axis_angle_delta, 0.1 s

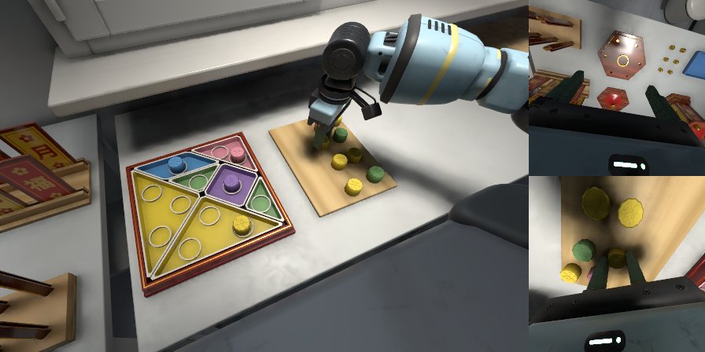R 530 -316 37, 0 -1 -100, -51 86 0, 31. L 405 561 308, 0 0 -100, 0 100 0, 110. Base. Head -23 55. Camera 212 -28 455, 53 -22 -82, -39 -92 0

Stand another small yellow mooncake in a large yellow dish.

right position: 0.0 0.0 1.4; gripper: 3.0
base: 0.0 0.0 0.0
head: 0.1 0.0
